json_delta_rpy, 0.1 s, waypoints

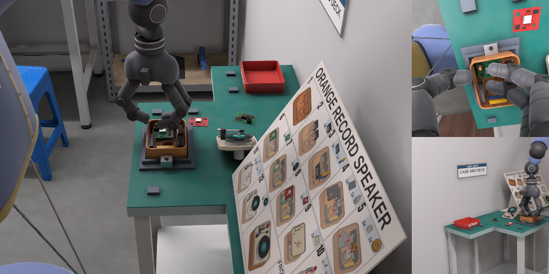R 445 54 849, 0 1 -100, 97 -25 0, 21, tips 0 -23 158, 15 21 160, -15 20 160. Camera 510 -900 1505, 4 81 -59, 100 -5 0

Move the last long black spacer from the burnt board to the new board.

{"arm": {"position": {"x": 3.4, "y": 1.3, "z": 10.3}, "rotation": {"roll": 0.0, "pitch": -0.2, "yaw": -0.2}, "grip": 0.13, "thumb": {"thumb_x": 0.0, "thumb_y": 0.2, "thumb_z": -0.1}, "index": {"index_x": 0.0, "index_y": 0.1, "index_z": -0.1}, "middle": {"middle_x": 0.0, "middle_y": 0.0, "middle_z": 0.1}}}
